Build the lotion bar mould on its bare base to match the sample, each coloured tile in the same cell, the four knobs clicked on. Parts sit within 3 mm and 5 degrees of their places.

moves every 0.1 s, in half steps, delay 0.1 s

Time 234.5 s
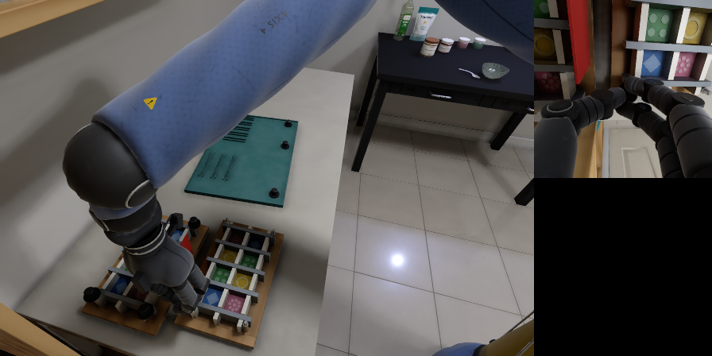C545 R463637308510599495596489473000t500492674i515511678m485501674e545504360

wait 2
R504494500
R504492500
R504490500
R504488500
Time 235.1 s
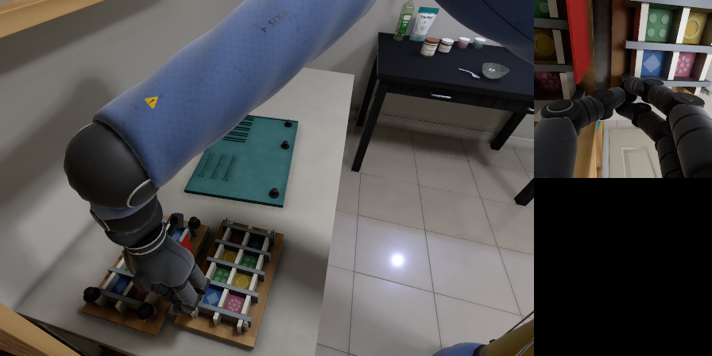C545 R463637308510599495596489473000t500492674i515511678m485501674e545503360

hold
hold
R504494500
hold
hold
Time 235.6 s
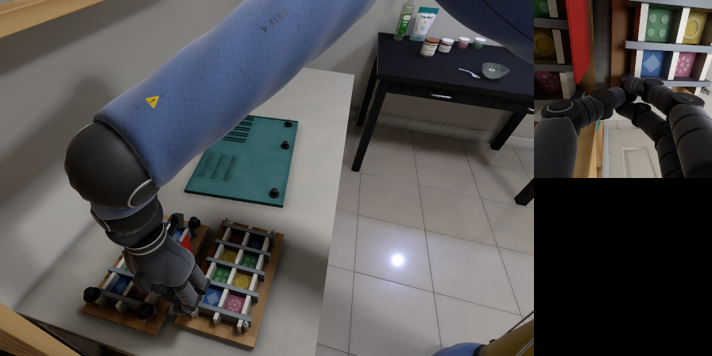C545 R463637308510599495596489473000t500491674i515511678m485500674e545503360

hold
R503496501
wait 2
Rt500513493m500496497
hold
R504492500t500506496i500490495m500502499
R504488500t500493501i500502499m500514503
Rt500484502i500510500m500522504
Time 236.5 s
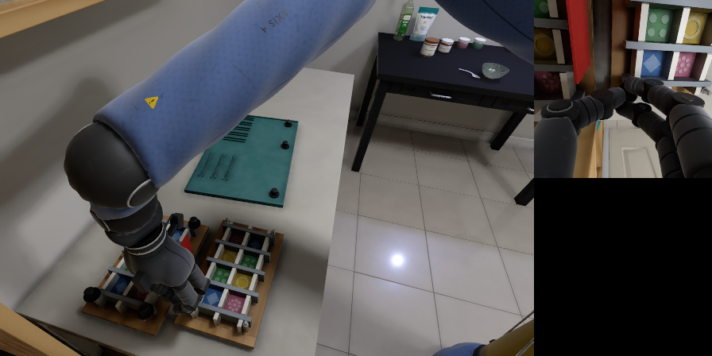C545 R463637308510599495596489473000t500491674i515511678m485501674e545503360

Rt500483503i500511500m500524505
Rt500489502i500509500m500525505
Ri500504499m500522504
Ri500500498m500520503
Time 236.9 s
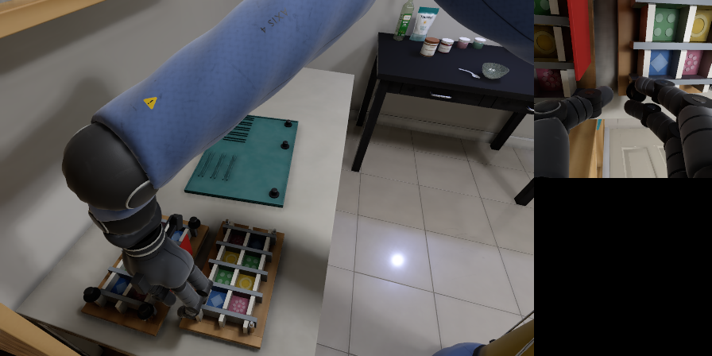C545 R463637307509599495596490473024t500475677i515527680m485516676e545503360

R506488504t500501500i500496498m500518503
Ri500492497
Ri500489497m500515503
Ri500487496
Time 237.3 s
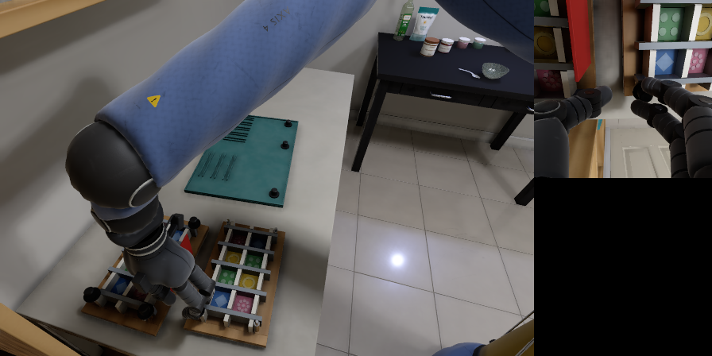C545 R463637307509600495596490472029t500476677i515532680m485521677e545503360

Ri500486496
R506486504i500484496
R509470509i500482495m500516504
R512454516t500499500i500484495m500516504
R523458533i500483495
R535472554501496497500i500483494m500519504
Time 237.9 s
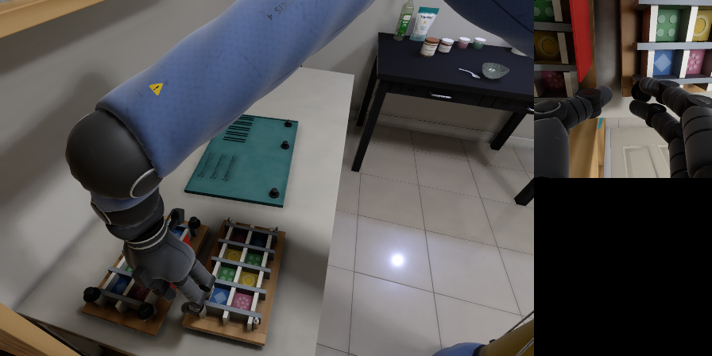C545 R464633309508600495596491472026t500475677i515529679m485519676e549500364

R545484576i500482494m500521505e530454512
R552488590i500482494m500522505e536442510
R556490598503496496500i500482494m500524505e536460520
R556492598504494498500i500482494m500525505
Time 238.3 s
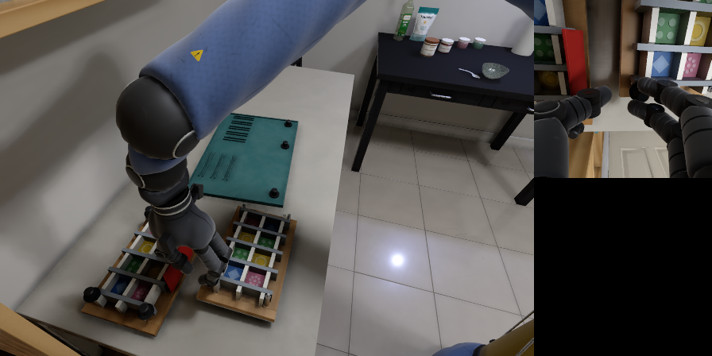C545 R471631323508600495596491473025t500475677i515527679m485517676e556491368

R554496594i500499500m500508501
R551502589i500510504m500489498
R550502589502498499500i500512504m500485497
R550500589502496499500m500488497
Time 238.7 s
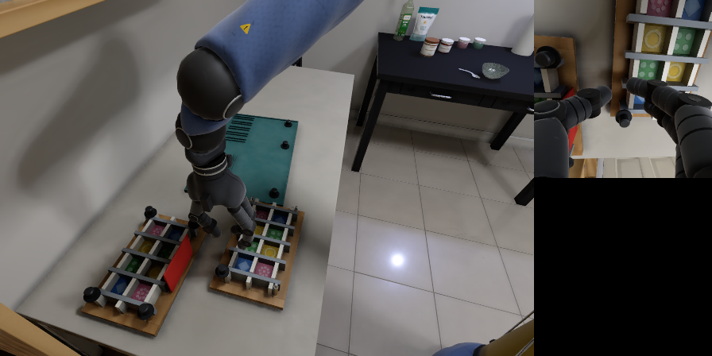C545 R483631344509600496596491475029t500475677i515515676m485536681e567483376

R550498587i500504501m500494499
R551498589501498502500
R551500589501498502500
R551500588501498502500
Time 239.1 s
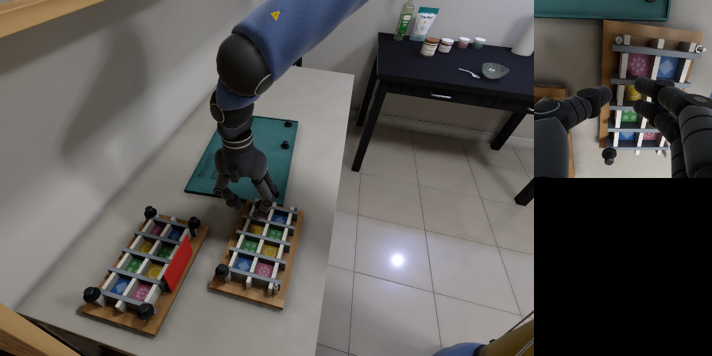C545 R494632363508600497597491477027t500475677i515523678m485524678e577477382

R550500587
R550500585502498499500
R542506573502496499500
R531512556
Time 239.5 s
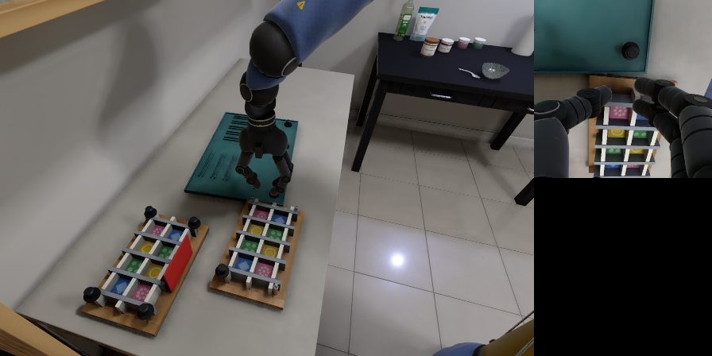C545 R505632383508600497597492479026t500475677i515523678m485524678e586473386

R519524531
R510528511
R504518503
hold
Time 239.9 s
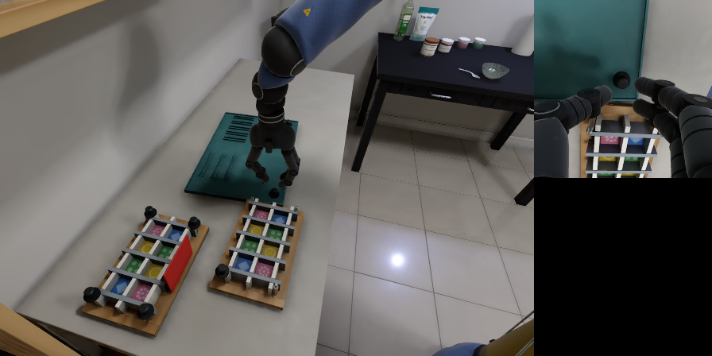C545 R509638391508600498598492480026t500475677i515523678m485524678e587474388

hold
hold
hold
hold
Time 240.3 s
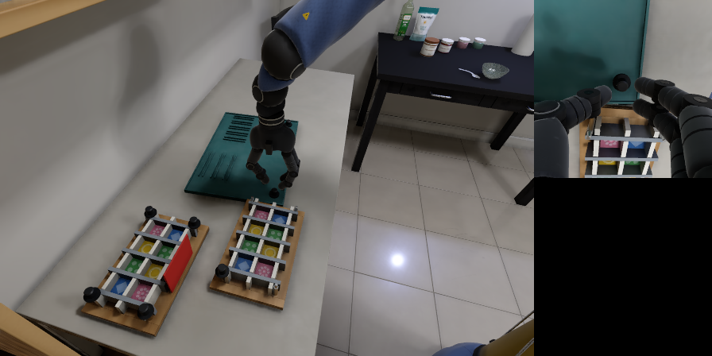C545 R510638391508600498598492480026t500475677i515523678m485524678e587475388

R501498497
R501498497
hold
hold
R500514500501500502500
